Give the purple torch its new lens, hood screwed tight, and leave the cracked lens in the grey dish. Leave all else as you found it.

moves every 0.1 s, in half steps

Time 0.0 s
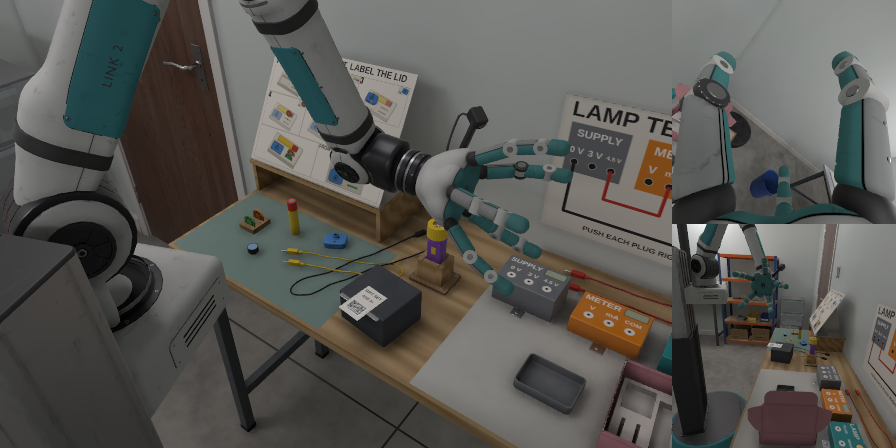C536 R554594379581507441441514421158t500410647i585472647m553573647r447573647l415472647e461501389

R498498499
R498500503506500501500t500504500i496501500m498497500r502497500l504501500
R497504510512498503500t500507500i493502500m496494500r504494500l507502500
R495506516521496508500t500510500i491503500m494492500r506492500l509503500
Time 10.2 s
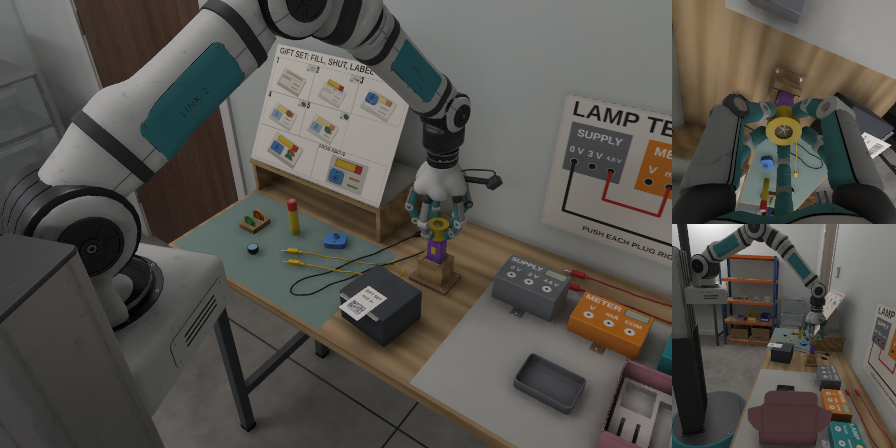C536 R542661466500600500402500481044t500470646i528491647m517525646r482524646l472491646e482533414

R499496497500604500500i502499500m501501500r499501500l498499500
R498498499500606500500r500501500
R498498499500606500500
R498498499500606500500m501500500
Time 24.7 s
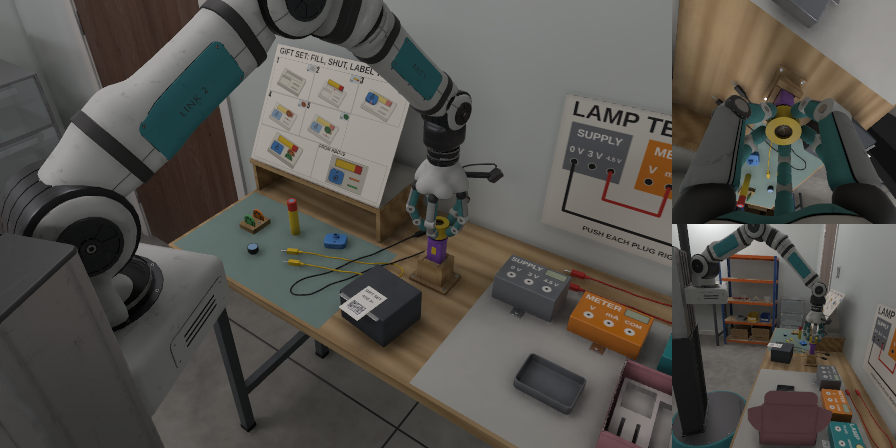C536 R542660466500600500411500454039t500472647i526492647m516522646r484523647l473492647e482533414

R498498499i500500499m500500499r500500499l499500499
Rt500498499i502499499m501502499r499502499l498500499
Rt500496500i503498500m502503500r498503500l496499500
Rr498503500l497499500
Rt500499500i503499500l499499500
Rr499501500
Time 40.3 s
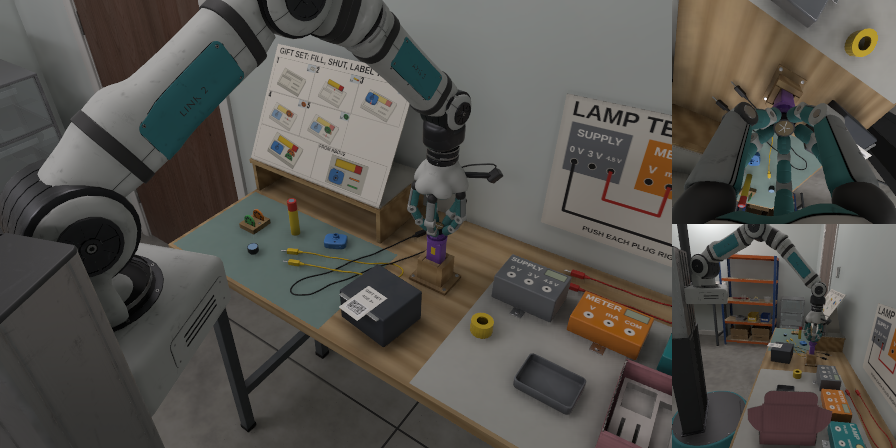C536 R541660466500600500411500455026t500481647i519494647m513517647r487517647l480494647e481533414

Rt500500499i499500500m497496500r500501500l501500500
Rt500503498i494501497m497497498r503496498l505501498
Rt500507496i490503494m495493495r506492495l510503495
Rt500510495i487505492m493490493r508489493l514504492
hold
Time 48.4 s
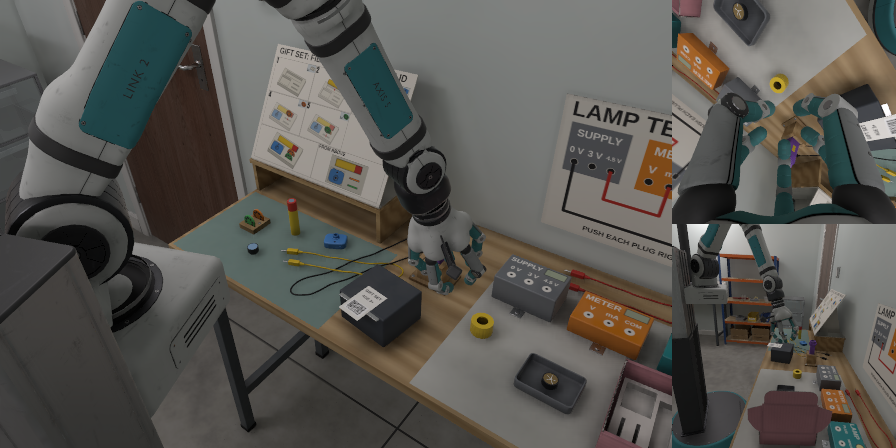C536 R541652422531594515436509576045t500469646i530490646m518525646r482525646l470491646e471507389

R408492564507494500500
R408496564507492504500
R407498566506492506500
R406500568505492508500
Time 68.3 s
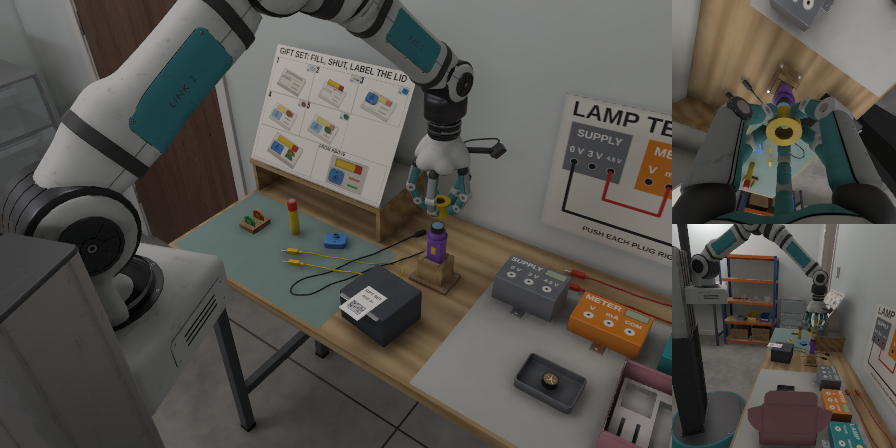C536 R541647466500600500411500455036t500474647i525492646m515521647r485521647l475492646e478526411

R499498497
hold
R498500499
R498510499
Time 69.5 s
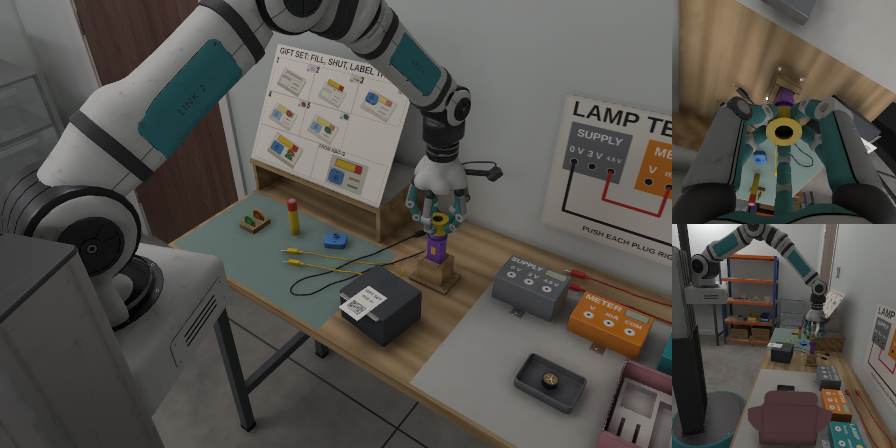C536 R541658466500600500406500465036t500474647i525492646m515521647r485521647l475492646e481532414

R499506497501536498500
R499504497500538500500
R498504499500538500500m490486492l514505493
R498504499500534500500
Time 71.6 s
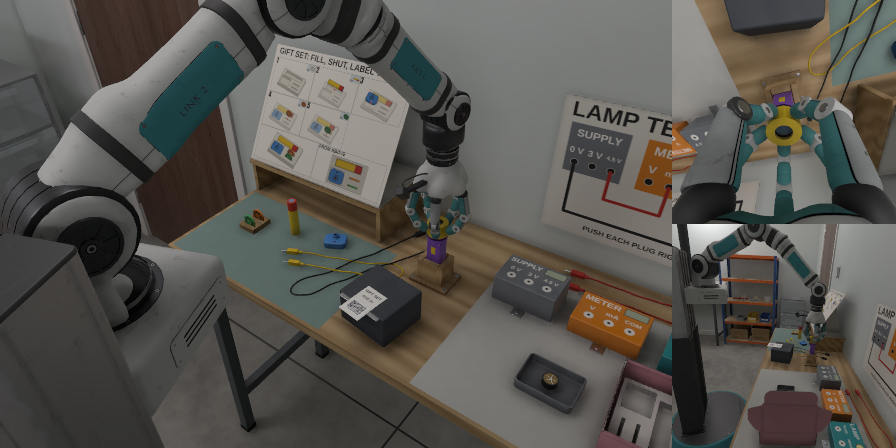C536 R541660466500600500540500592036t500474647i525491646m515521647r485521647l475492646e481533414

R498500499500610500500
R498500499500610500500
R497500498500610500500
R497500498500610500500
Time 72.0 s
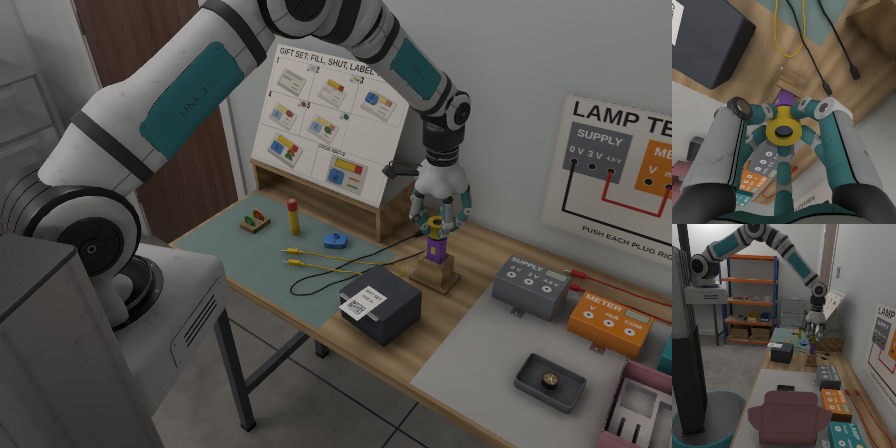C536 R541660466500600500590500544036t500474647i525491646m515521647r485521647l475492646e481533414

R498500499502608501500
R498500499502608501500
R498500499500610500500
R498500499500610500500
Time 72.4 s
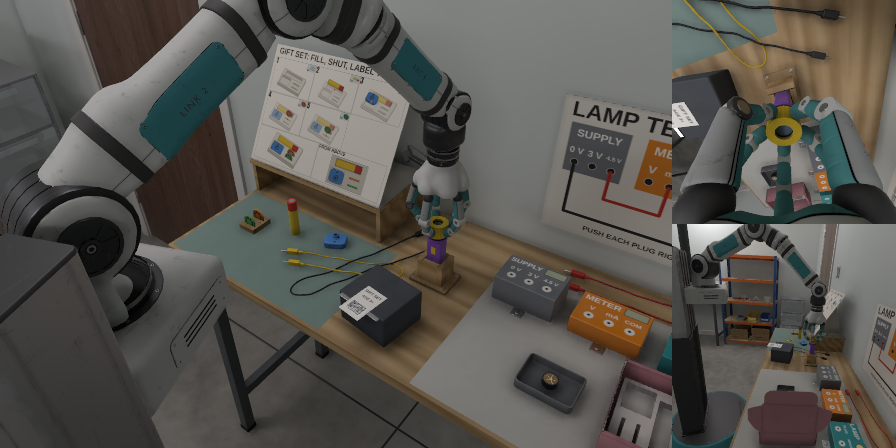C536 R541660466500600500590500457036t500474647i525491646m515521647r485521647l475492646e482533414

R498500499500610500500
R497500498500610500500
R498500499501610498500
R498500499501608498500
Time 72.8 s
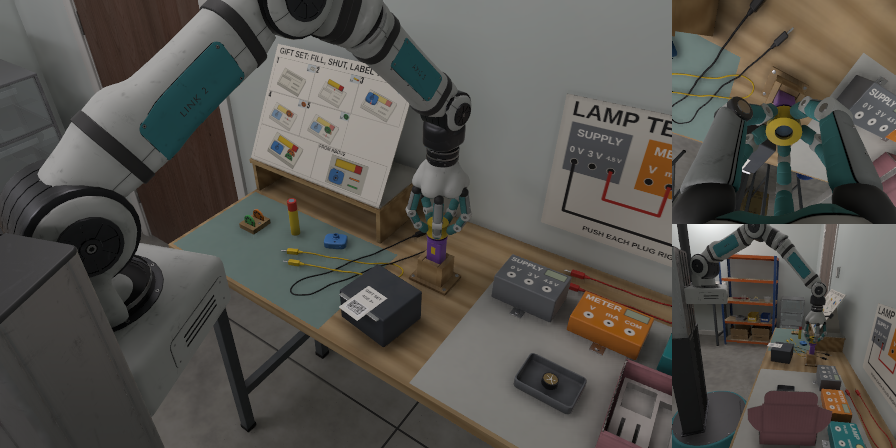C536 R541660466500600500531500405036t500474647i525491646m515521647r485521647l475492646e482533414

R498500499500608500500
R498500499500606500500
R498500499500594500500
R498500499500574500500t500511495i487504494m491488493r508488494l513504494
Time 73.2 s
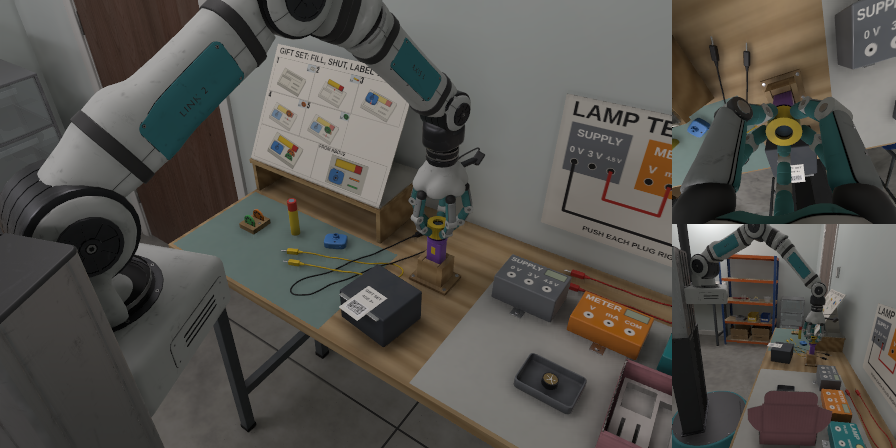C536 R541660466500600500458500409036t500474647i525491646m515521647r485521647l476492646e481533414

R498500499500542500500t500504498i495502498m497496498r503496498l505501498
R498500499500516500500t500499500i501500500m500501500r500501500l499500500
R498500499500502500500
R498500499500494500500t500499500m500501500r499500500l499500500
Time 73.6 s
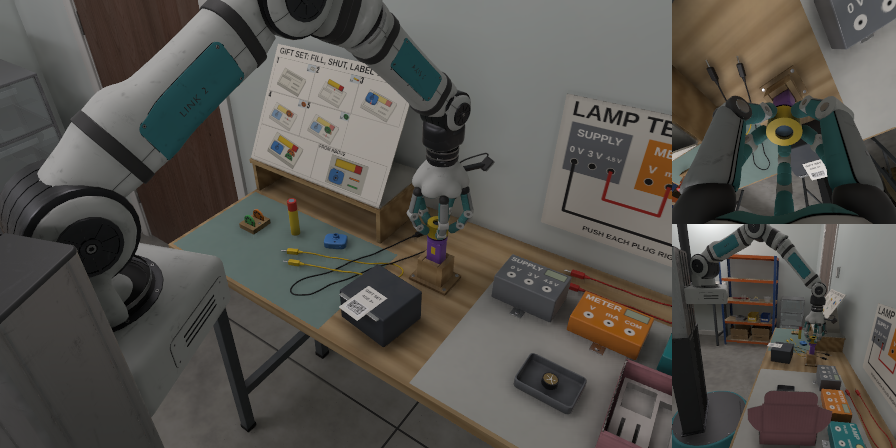C536 R541660466500600500441500419039t500472647i527491646m516522647r485522647l474492647e482533414

R499500497500480500500t500499500i501500500r499500500
R499500497500464500500t500497500i502499500m502502500r498502500l497499500
R498498499500434500500t500495500i505498500m503504500r497504500l495498500
R498496499502408501500m503503500
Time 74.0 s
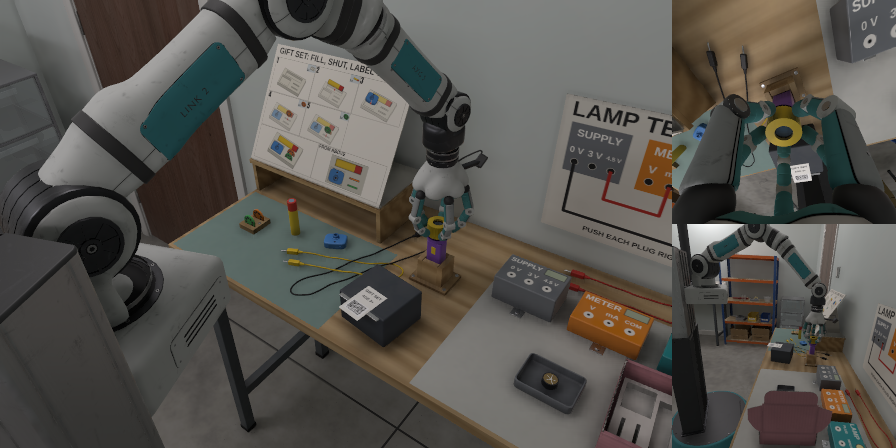C536 R541661466500600499466499406044t500469647i529490646m517524647r483524647l472491647e482533415

R498496499502394501500t500498500i502499500l498499500
R499498497501392498500
R498498499501392498500t500501499i499501500
R498498499500394500500
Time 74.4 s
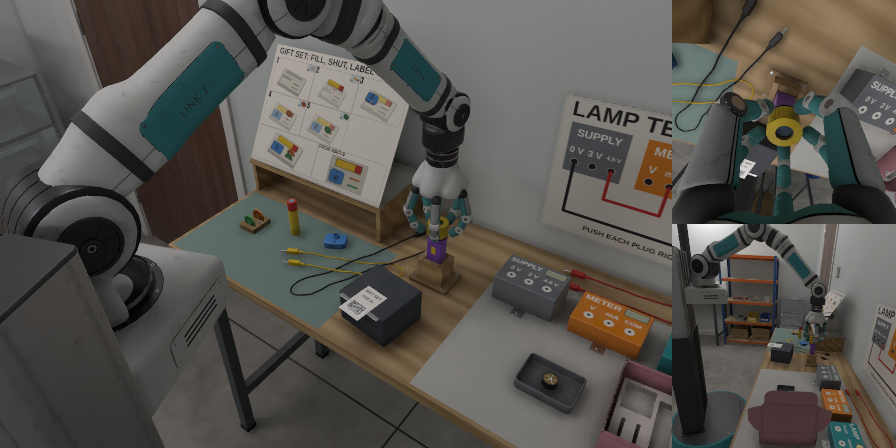C536 R541660466500600500542500409049t500467647i531489646m519526647r481526647l469490647e481533414

R498498499500394500500
R499498497500392500500
R499498497500392500500
R499498497500392500500
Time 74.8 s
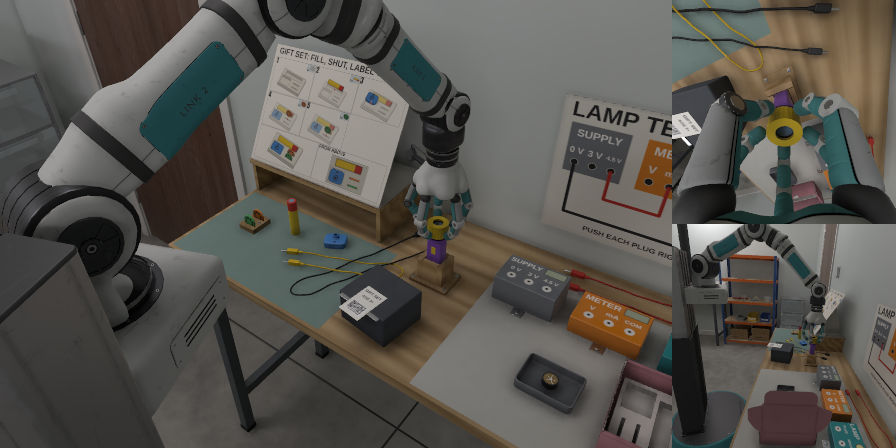C536 R541660466500600500594500466049t500468646i530490646m519526647r481526647l469490647e482533414

R498498499500394500500
R498498499500394500500
R498498499500392500500
R498498499500392500500
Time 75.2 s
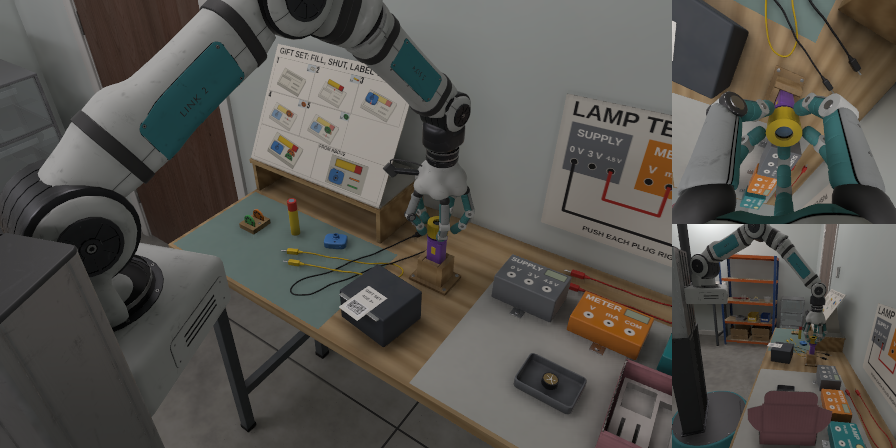C536 R541660466500600500590500543049t500468646i530490646m519526647r481526647l469490647e482533414

R498498499500392500500
R499498497500394500500
R499498497500394500500
R498498499500392500500
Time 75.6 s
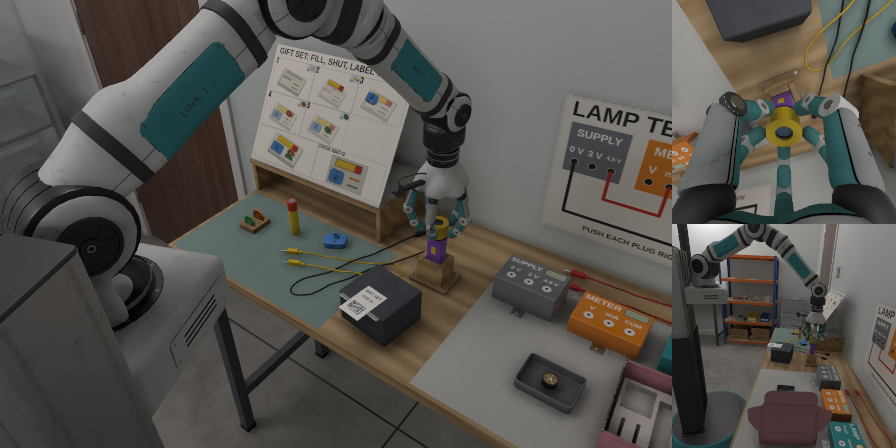C536 R541660466500600500534500594049t500468646i530490646m519526647r481526647l469490647e482533414

R498498499500392500500
R498498499501392498500
R498498499501392498500
R497498498498394499500t500501500i499500500m498498499r502498499l502501500
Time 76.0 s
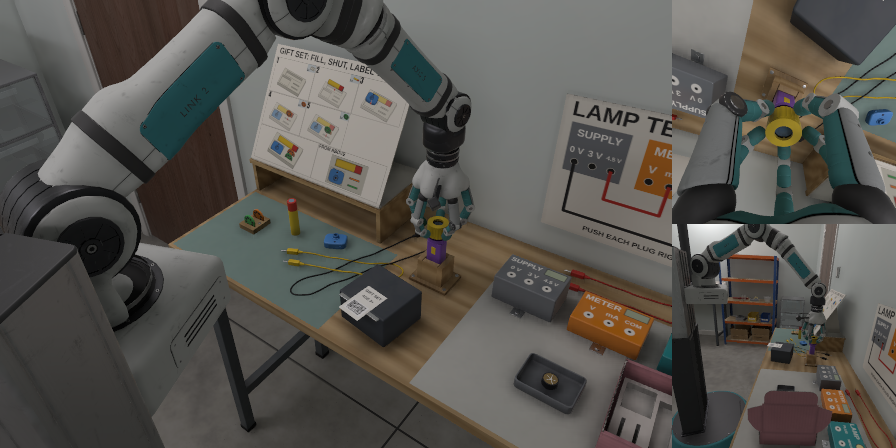C536 R541660466500600500456500590049t500468646i530490646m519526647r481526647l469490647e482533414

R498498496498404499500t500504500i496501500m496495499r504495499l505502500
R498498499500420500500r503495500
R498498499500452500500t500504500i496501500m497496500r503496500l505502500
R498498499500482500500t500504500i496501500m497496500r503496500l505502500
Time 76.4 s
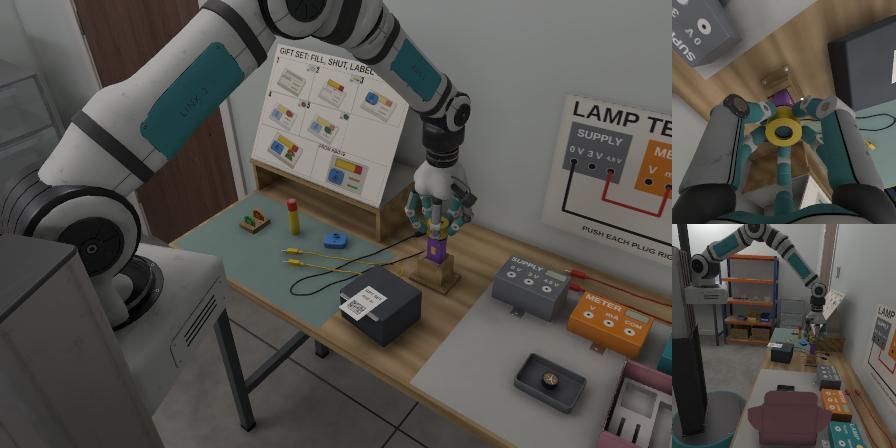C536 R541660466500600500415500553040t500471646i527491646m516522647r484522647l473491647e482533414

Rt500499500i496501500m501500500r501500500l501500500
Rt500504498i494502497m497495497r504495497l507502497
R499498497500506500500t500509496i488504494m492489493r508489493l514505493
R499498497500528500500t500511495i485505492m490486492r510486492l516506491
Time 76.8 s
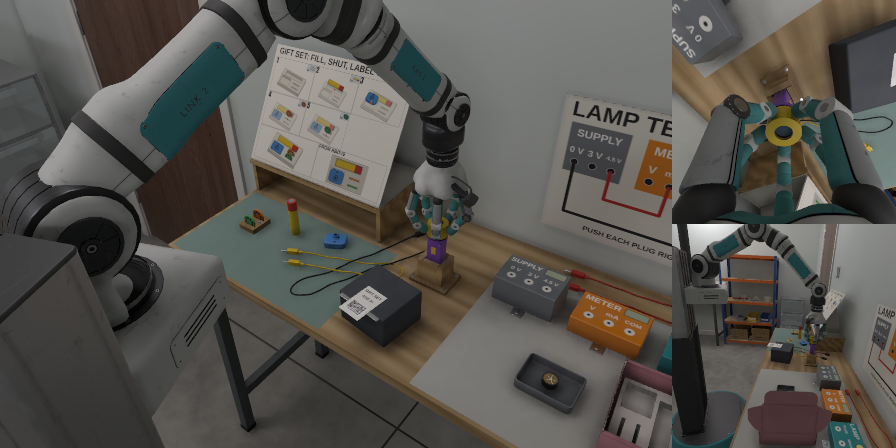C536 R541661466500600500415500553037t500472646i526492646m515521646r485521646l475492647e482533414

R498498499500554500500t500508497i488504495m493490495r507490495l513504494
R498498499501580498500
R498496499501598498500t500509496i487504494m492490494r507489494l513504494
R498496499500606500500t500510496i485505493m491488493r508488493l515504493
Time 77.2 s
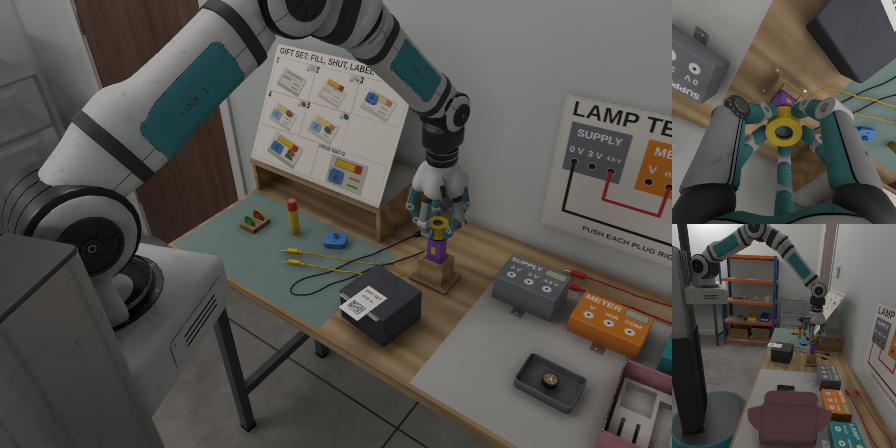C536 R541661466500600500454500589036t500473646i526492646m515521646r485521646l475492646e481533414

R498498499502606501500t500511495i484505492m490487492r509486492l517505492
R499498497500606500500t500512495i483505491m489486492l517505491
R498498496500606500500
R497498498500606500500
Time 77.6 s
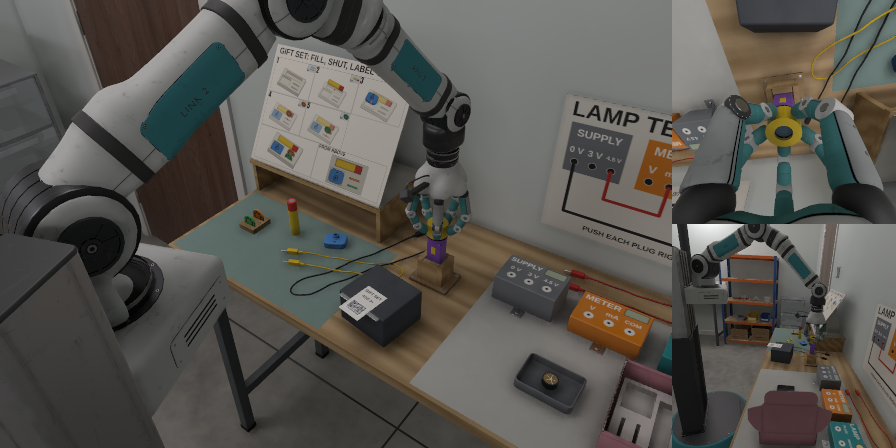C536 R541661466500600500530500595036t500473646i525492646m515521646r485520646l475492646e482533414

R498496499500606500500
R498498499500606500500
R498498499501606498500
R498498499501606498500
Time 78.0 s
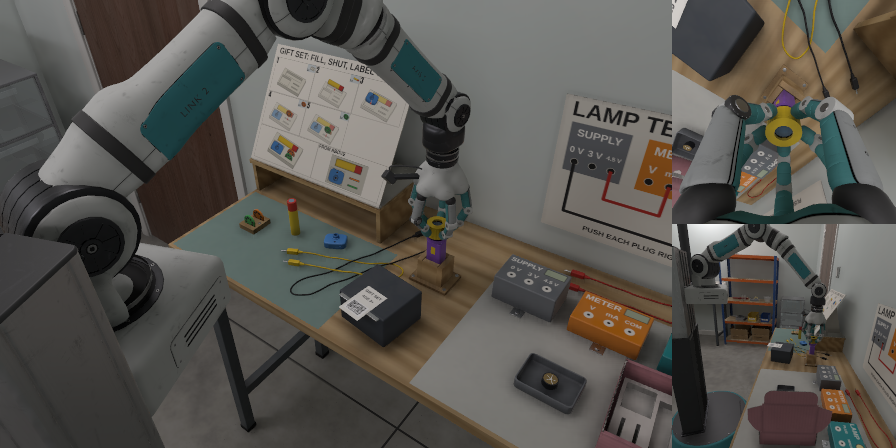C536 R541661466500600500588500547036t500473646i525492646m515521646r485520646l475492646e482533414

R498496499500606500500
R499496497502608501500
R499498497502608501500
R497498498500606500500
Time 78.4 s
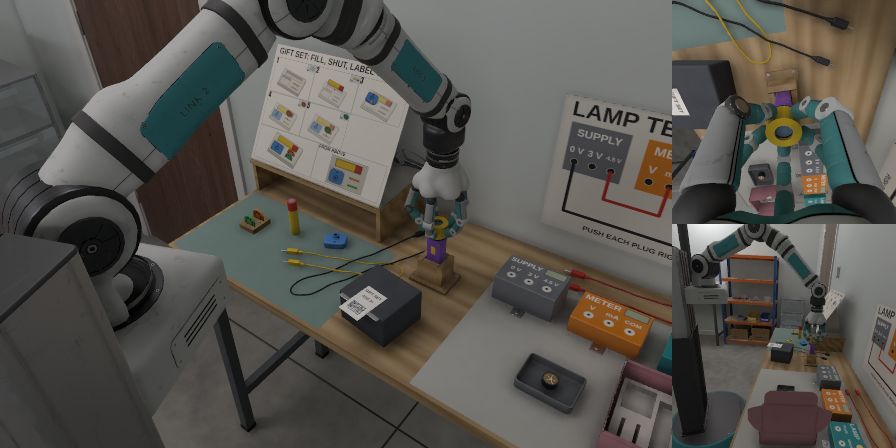C536 R542661466500600500596500471036t500473646i525492646m515521646r485520646l475492646e482533414

R497498498500606500500
R498498499500606500500
R498498499500606500500
R498498499500606500500
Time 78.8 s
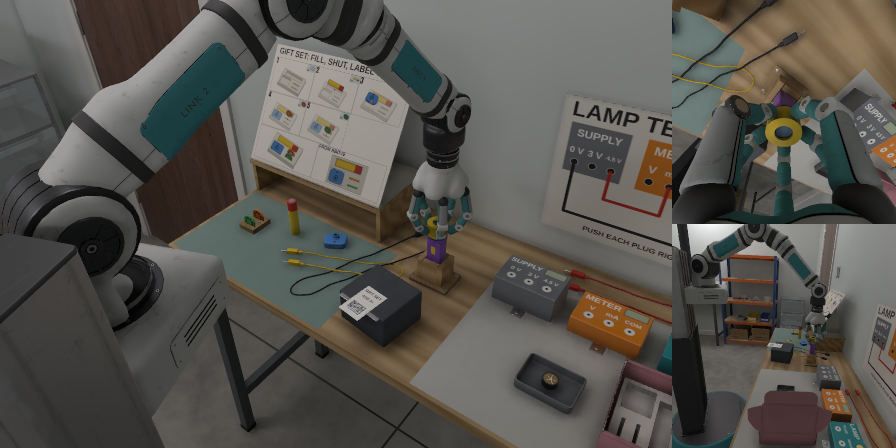C536 R541661466500600500548500412036t500473646i525492646m515521646r485520646l475492646e482533414

R498496499500606500500
R498496499500606500500
R498498499500604500500
R498498499500590500500
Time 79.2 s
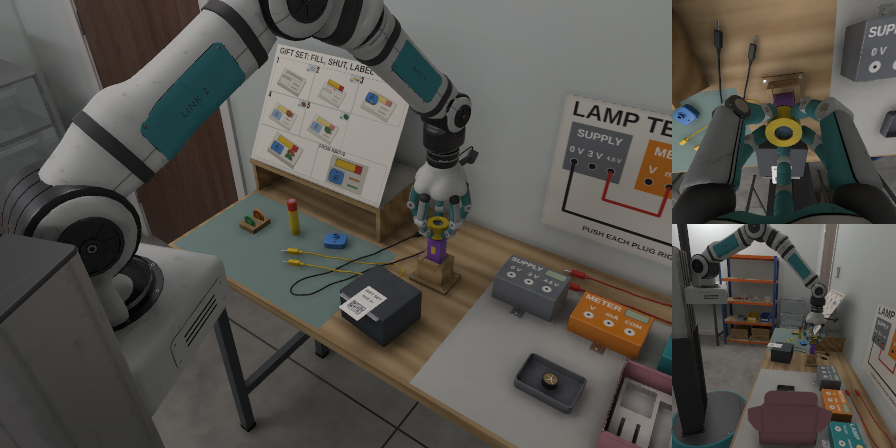C536 R541661466500600500473500404036t500473646i525492646m515521646r485520646l475492646e482533414

R498496499500572500500t500509496i487504494m492489494r507489494l513503494
R498496499500542500500t500503498i496501498m497496498r502496498l505501498
R498496499501516498500t500499500i501500500m500501500r500501500l499500500
hold
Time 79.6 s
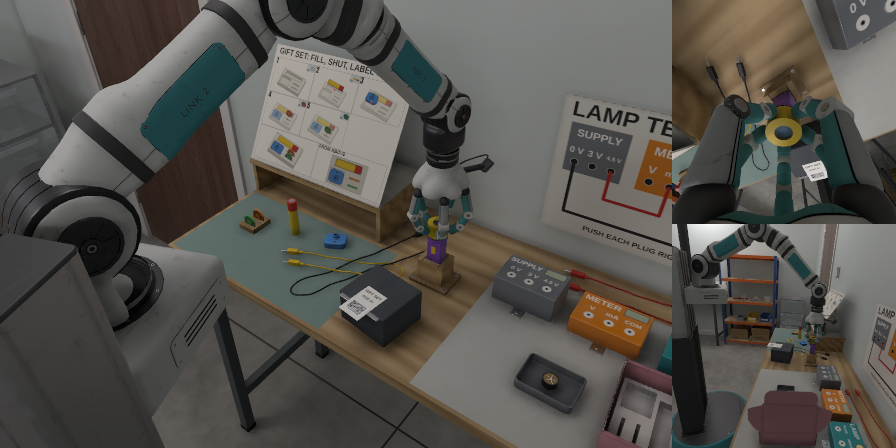C536 R541661466500600500442500419038t500472646i527492646m515521646r485521646l474492647e482533414

R497498498500496500500t500499500m500501500r500501500
R499498497500482500500i501500500m500501500r499500500l499500500
R499498497500464500500t500497500i502499500m502502500r498502500l498499500
R499498497500434500500t500498500
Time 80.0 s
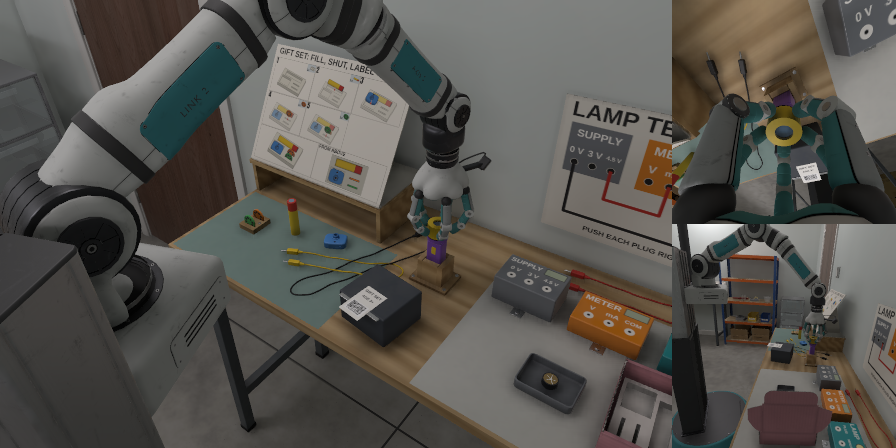C536 R541661466500600500453500412041t500471646i528491646m516524646r483522646l473491647e482533414

R498498499500408500500t500499500
R498498499500394500500m501501500r499502500l498499500
R497498498500392500500t500499500m501501500
R497498498500392500500i501500500m501501500
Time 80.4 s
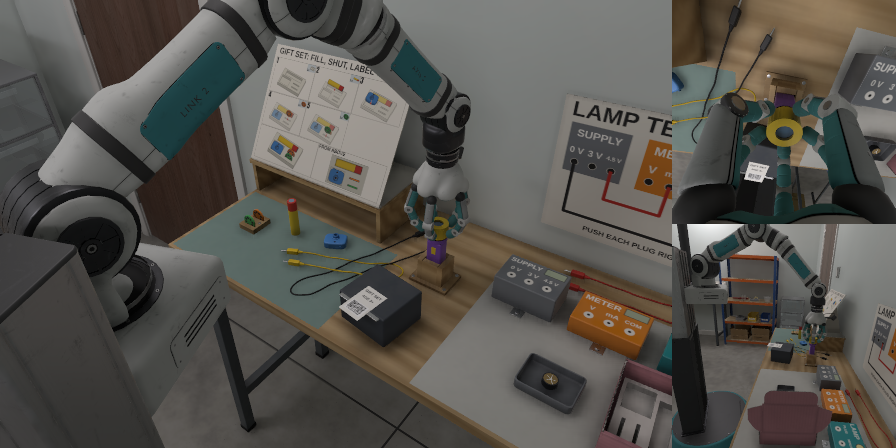C536 R541661466500600500523500403045t500469646i529491646m518525646r482525646l471490647e482533414

R498498499500394500500r499501500l499500500
R499498497500394500500
R499498497500392500500
R498498499500392500500
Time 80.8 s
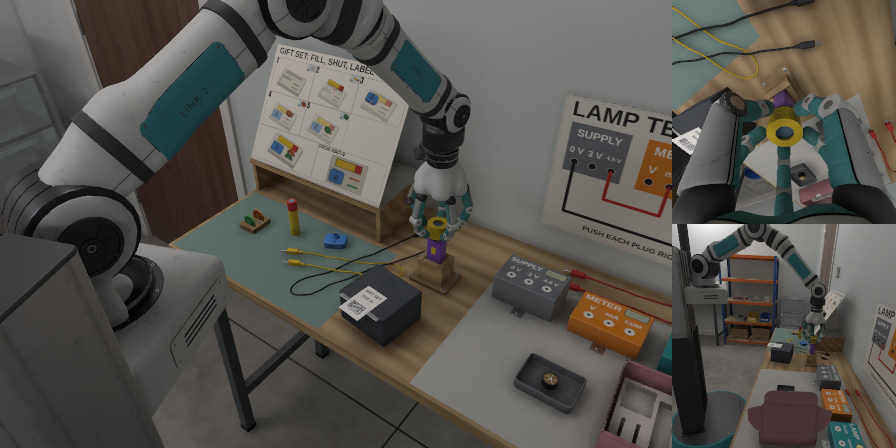C536 R541661466500600500585500448047t500468646i530491646m518525646r481526646l470490647e482533414

R498498499500392500500
R498498499500392500500
R499498497500394500500
R499498497500394500500
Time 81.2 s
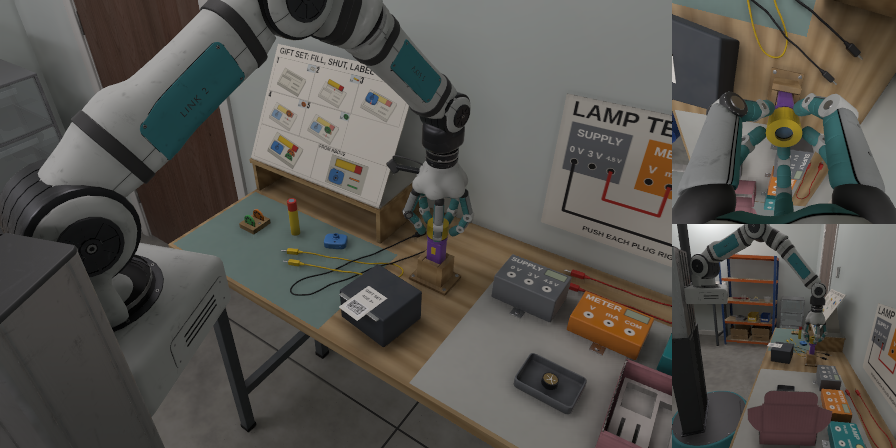C536 R541661466500600500597500524047t500468646i530491646m518525646r481526646l470490647e482533414

R498498499500392500500
R498498499500392500500
R498498499500394500500
R498498499500394500500
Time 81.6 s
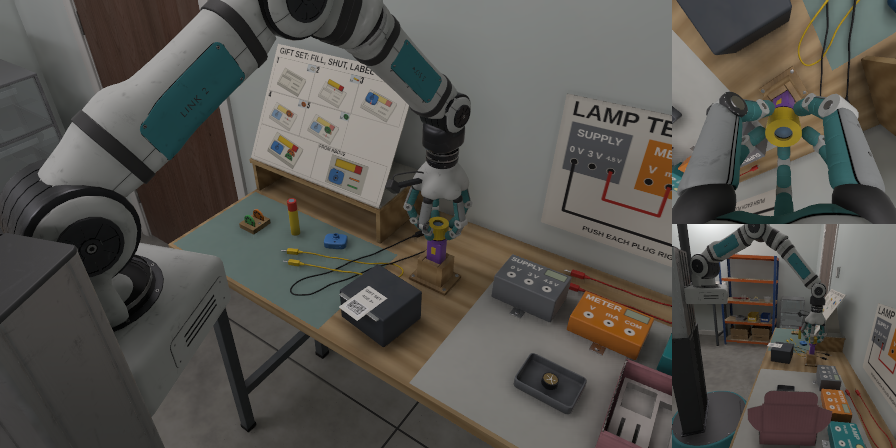C536 R541661466500600500551500586047t500468646i530491646m518525646r481526646l470490647e482533414

R498498499500392500500
R499498497500392500500
R499498497500392500500
R498498499500392500500
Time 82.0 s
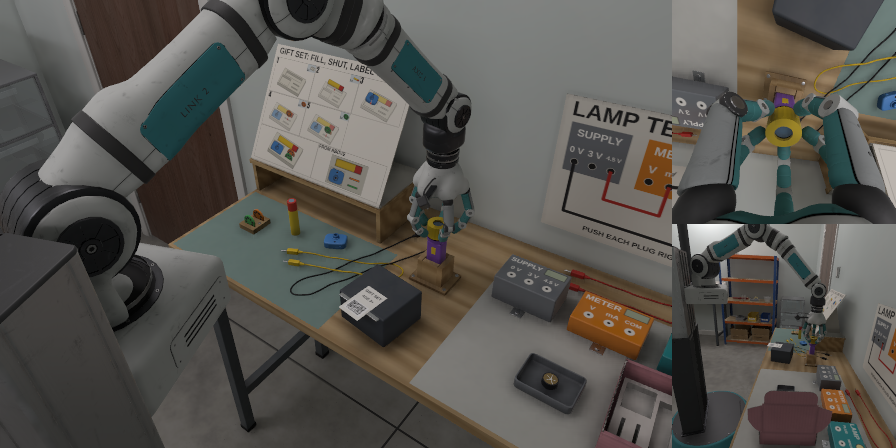C536 R541661466500600500485500599047t500468646i530491646m518525646r481526646l470490647e482533414

R498496499500394500500t500501500i499500500m499499500r501499500l502501500
R498496499501404498500t500504500i496501500m497496500r503496500l505502500
R498498499501420498500
R498498499500452500500t500504500i496501500m497496500r503496500l505501500
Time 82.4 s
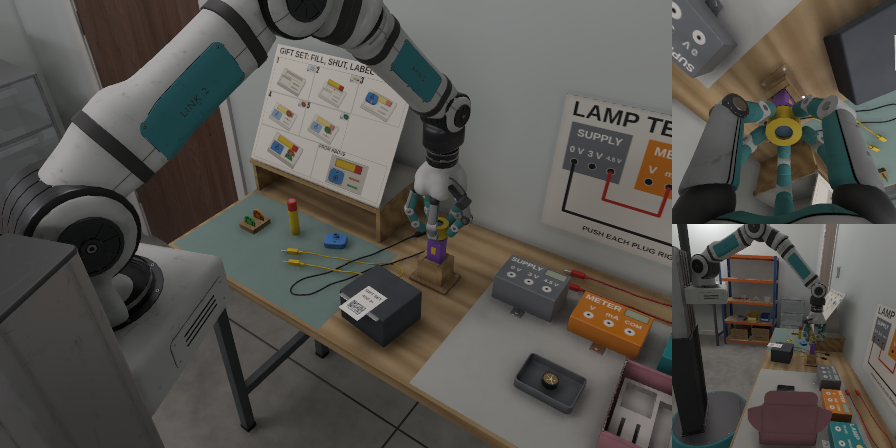C536 R541661466500600500419500558041t500471646i528491646m516523646r483523647l473492647e482533414

R498498499500482500500t500504500i496501500m497496500r503496500l506501499
Rt500499500i500499500m501500500r503496500l501500499
Rt500502499i495501498m498496498r503497498l505502498
R498500496500504500500t500508496i488503494m493490494r507491494l512505494
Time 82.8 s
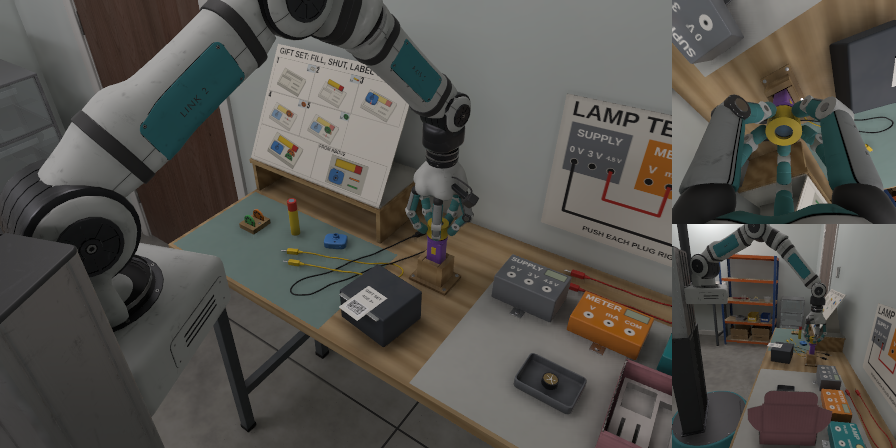C536 R541661466500600500414500551039t500471647i527491647m516522647r485521647l474491647e482533414

R498498496500528500500t500510496i486504494m492489494r507490494l514506494
R499498497500556500500
R498498499500582500500l513504494
R498498499500598500500t500509496i487505494m492489494r507490494l514504493
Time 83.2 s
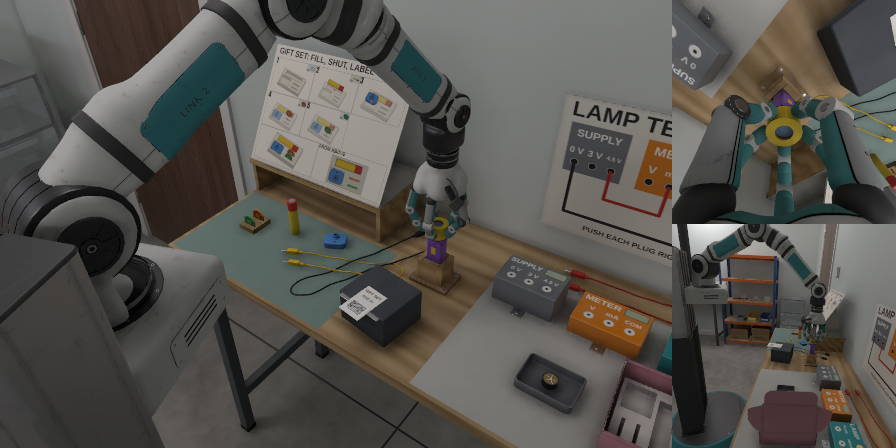C536 R541661466500600500438500579036t500473646i526491646m516521646r486521646l475492647e482533414

R498498499500604500500t500510495i485505493m490488493r508488493l516504492
R498498499500606500500t500512495i483506492m489486492r509486492l517505491
R498498499500606500500i482506491m489486491l518505491
R497498498500606500500
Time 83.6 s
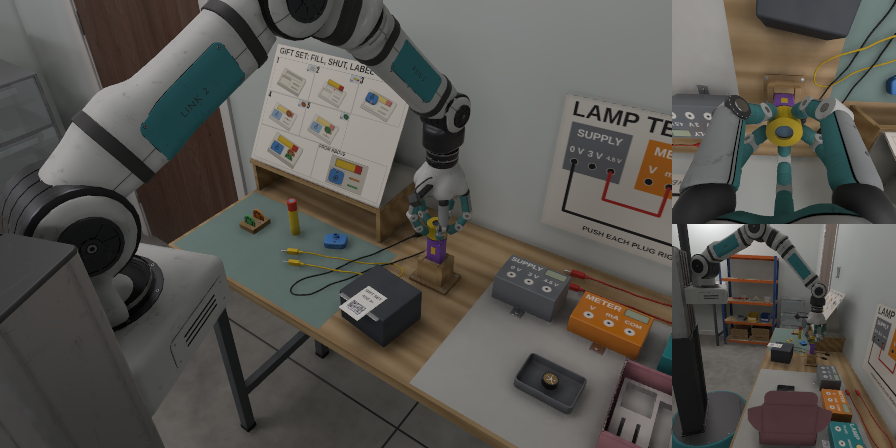C536 R541661466500600500511500599036t500473646i526492646m515521646r486520646l476492646e482533415

R497498498500606500500
R498498499500606500500
R498498499500606500500
R498498499500606500500
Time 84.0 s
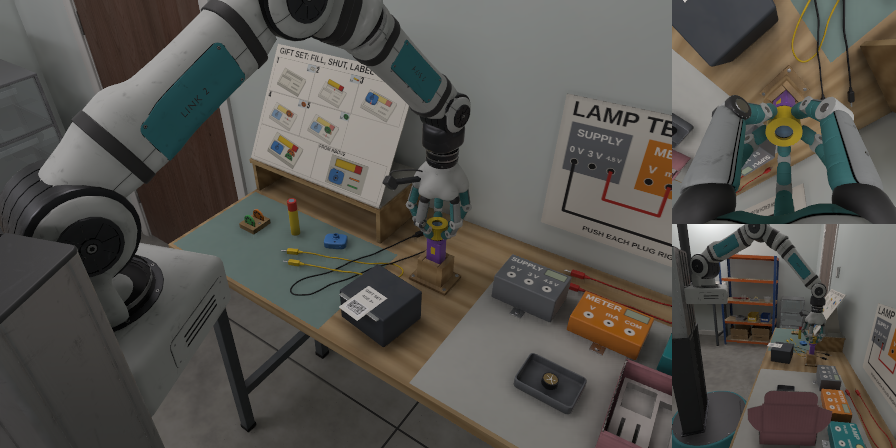C536 R541661466500600500578500563036t500473646i526492646m515521646r485520646l476492646e482533415

R499498497500606500500
R499498497501606498500
R498498499501606498500
R498496499502606501500
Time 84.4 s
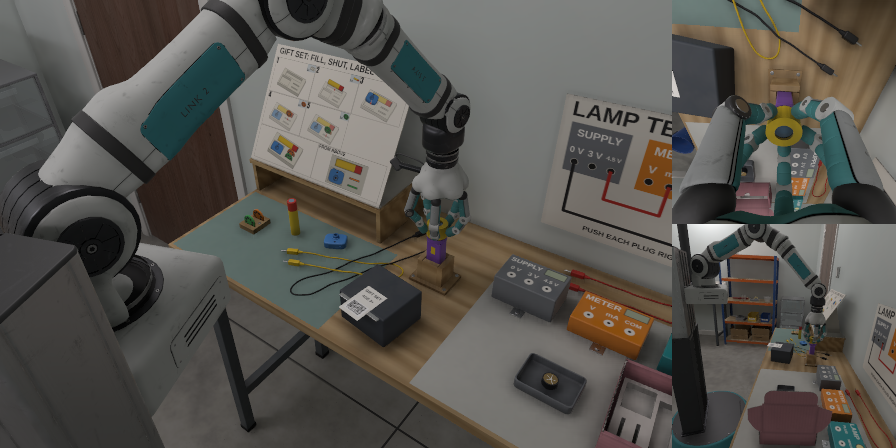C536 R541661466500600500600500500036t500473646i526492646m515521646r485520646l476492646e482533415

R498498499502608501500
R498498499500608500500
R497498498500606500500
R498498499500606500500
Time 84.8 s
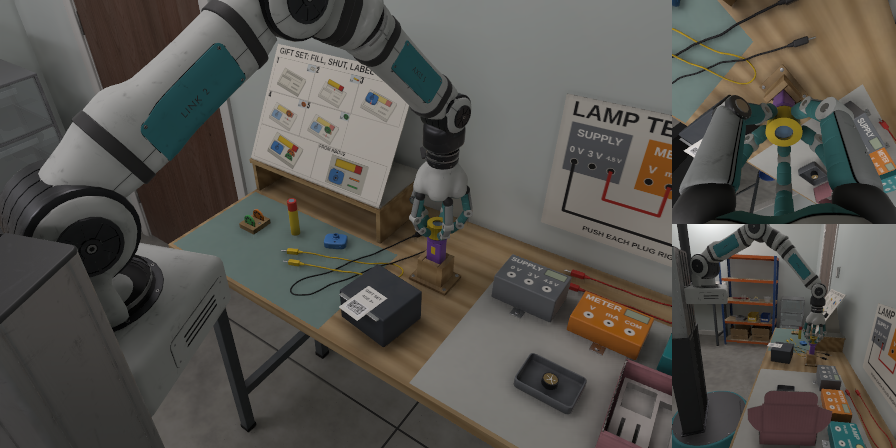C536 R541661466500600500564500423036t500473646i526492646m515521646r486520646l476492646e482533415

R498498499500606500500
R498498499500606500500
R498498499500606500500
R498498499500604500500
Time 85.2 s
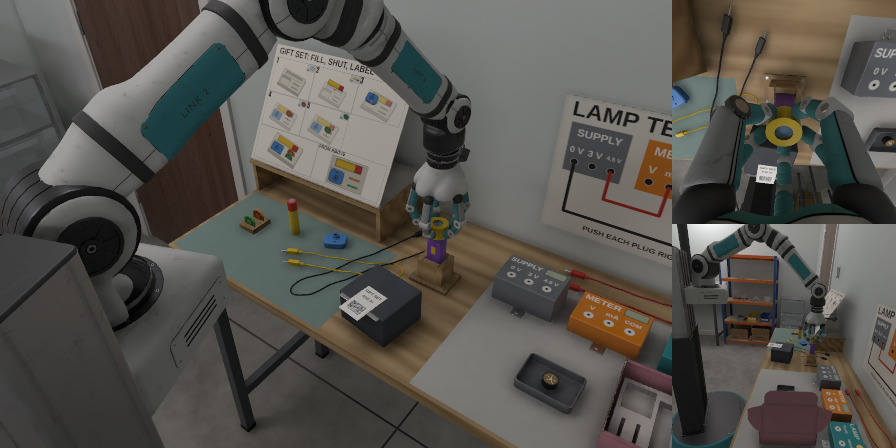C536 R541661466500600500491500400036t500473646i526492646m515521646r485520646l476492646e482534415

R499498497500590500500t500512494i482504491m490486492l518504491
R499496497500572500500t500509496i486503494m492489495r507489495l514503494
R498496499500542500500t500503498i495501498m497496498r502496498l505501498
R498498499500516500500t500499500i500501500m500500499r500501500l499500500
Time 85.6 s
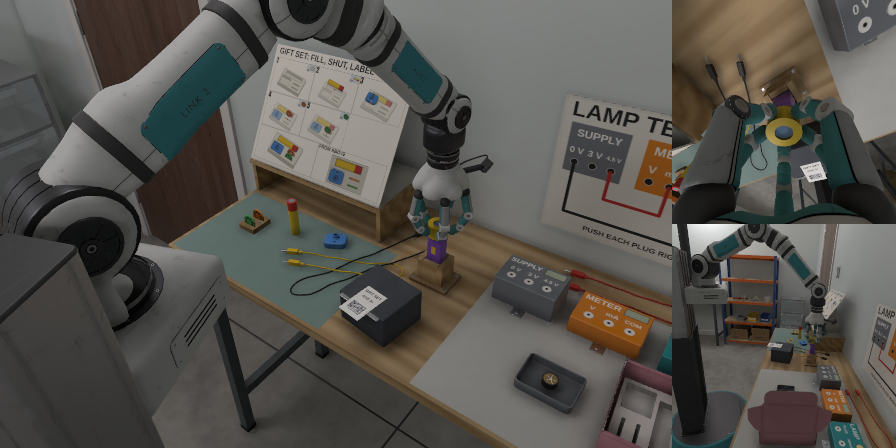C536 R541661466499600500444500417036t500473646i526492646m515521646r485520646l476492647e482534414

R498498499i501500500m500501500
R498498499501496498500t500499500m500501500r500501500
R498498499501482498500i501500500r499500500l500500499
R497498498500464500500t500497500i503499500m502502500r498502500l498499500
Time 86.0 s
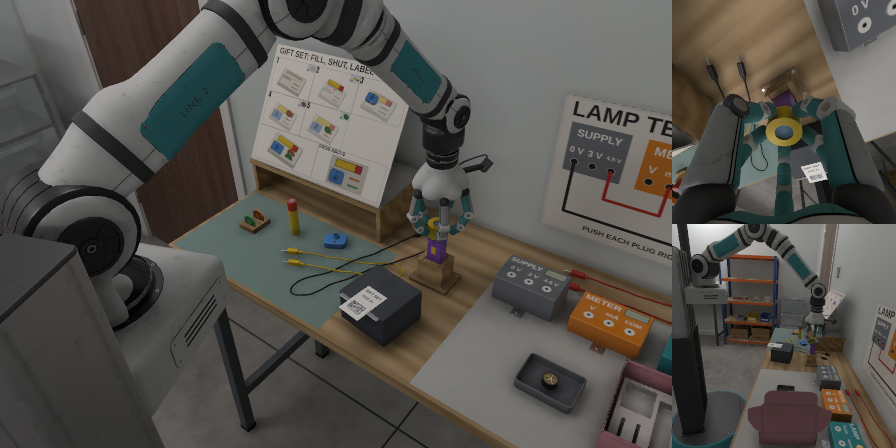C536 R541661466500600500446500416040t500471646i528492647m516523646r484522646l474492647e482533414

R498498499500434500500l497499500
R499498497500410500500m502502499
R499498497500398500500t500501500i500500499m501501500l499500500
R499498497500396500500t500501500i499500500r499502500l498499500
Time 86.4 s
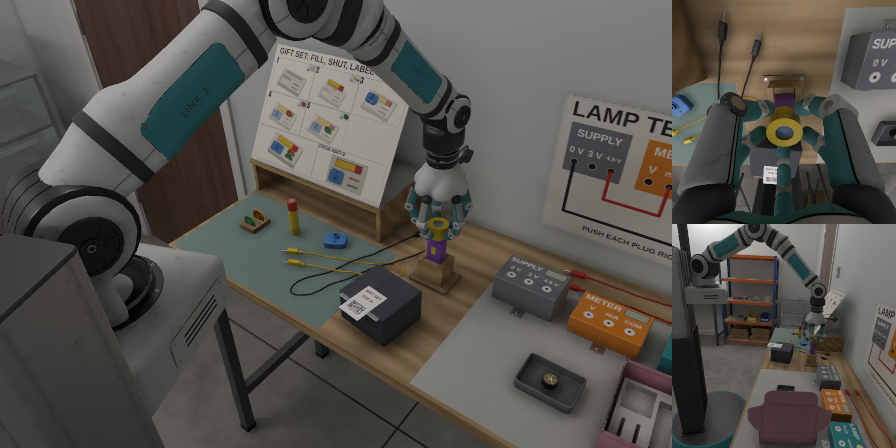C536 R541661466500600500502500400045t500469646i530491646m518525646r483524646l471491647e482533414

R498498499500396500500t500499500i500499500
R498498499500396500500m501501500
R498498499500394500500r499501500l499500500
R498498499500394500500
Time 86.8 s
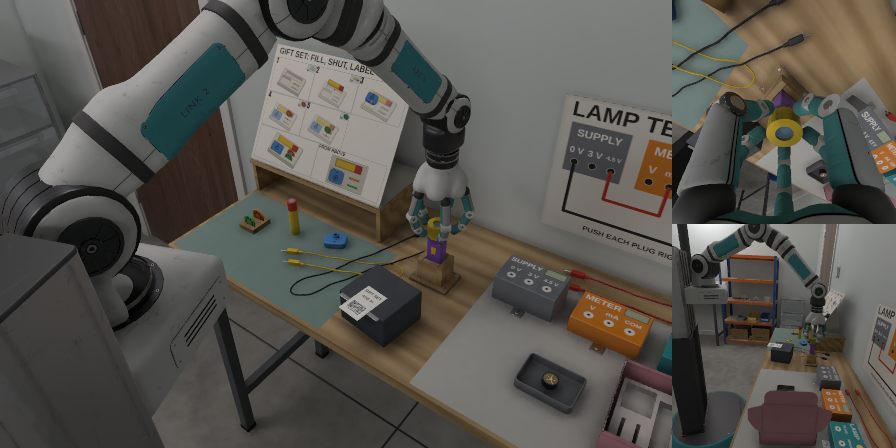C536 R541661466500600500571500430047t500468646i530490646m519526646r482525646l470490647e482534415

R498498499500396500500
R499498497500396500500
R499498497500396500500
R498496499500396500500
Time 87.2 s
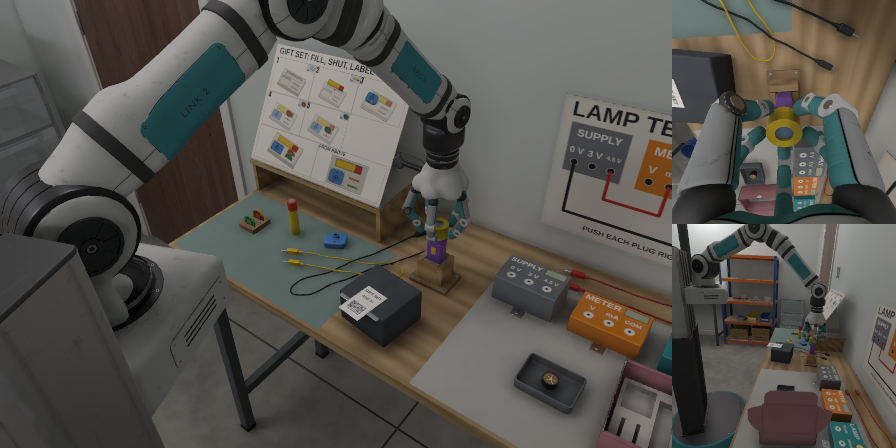C536 R541661466500600500599500489048t500468646i530490646m519526646r481526647l470490647e482534415

R498496499500396500500
R498498499500396500500
R499498497500396500500
R498498499500396500500
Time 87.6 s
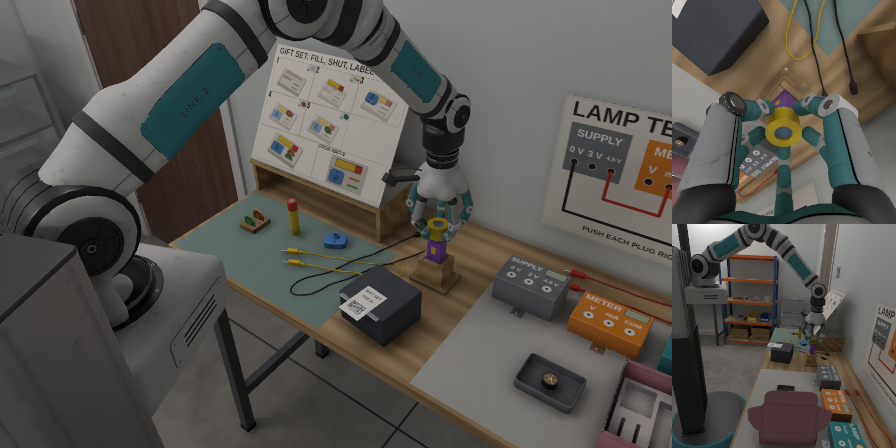C536 R541661466500600500573500569048t500468646i530490646m519526646r481526647l470490647e482533415

R498498499500396500500
R497498498500394500500
R498498496500394500500
R499498497500396500500
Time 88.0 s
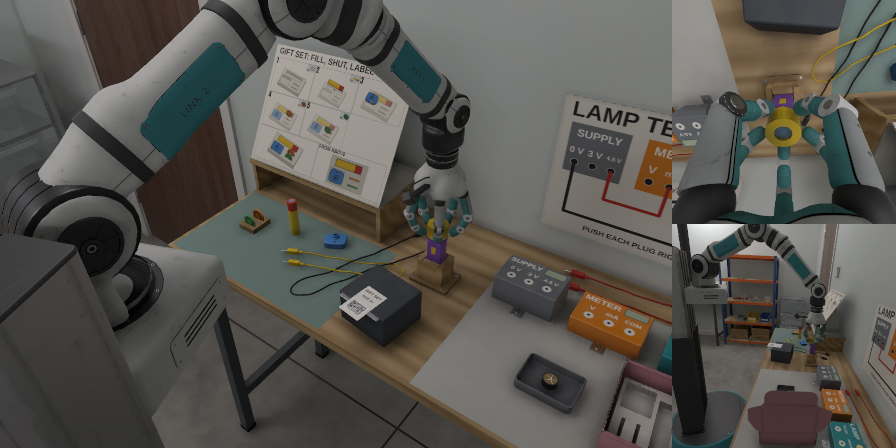C536 R541661466500600500504500600048t500468646i530490646m519526646r481526647l470490647e482533414

R498498499500396500500
R498498499500396500500
R498498499500396500500
R498498499500396500500
